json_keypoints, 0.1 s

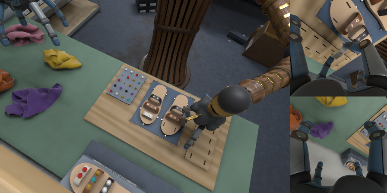R 555 -608 350, 28 1 -96, 47 87 14, 195, tips 0 -110 179, 109 0 179, 0 109 179, -109 0 179. L 738 81 120, -7 3 -100, -35 -94 0, 57, tips 0 38 179, 137 0 165, 0 -39 179, -134 0 167. Camera 945 -174 743, -42 0 -91, -13 99 6
{"right": {"points": [522.1, -608.5, 465.6, 504.7, -701.4, 334.9, 606.1, -513.8, 365.7], "thumb": [0.0, -109.6, 178.9], "index": [109.4, 0.0, 179.0], "middle": [0.0, 109.4, 179.0], "ring": [-109.4, 0.0, 179.0]}, "left": {"points": [747.0, 77.6, 239.2, 724.9, 44.4, 119.6, 751.5, 117.0, 119.5], "thumb": [0.0, 37.5, 178.7], "index": [136.5, 0.0, 165.0], "middle": [-0.4, -39.4, 178.7], "ring": [-134.3, 0.0, 167.3]}}

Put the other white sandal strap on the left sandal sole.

{"right": {"points": [521.9, -608.6, 465.3, 504.6, -701.4, 334.6, 605.9, -513.9, 365.6]}, "left": {"points": [760.1, 34.0, 239.4, 741.7, 7.6, 119.7, 763.2, 66.1, 119.7], "thumb": [0.0, 35.1, 177.8], "index": [137.1, 0.0, 164.3], "middle": [-0.4, -36.0, 177.5], "ring": [-139.8, 0.0, 162.3]}}
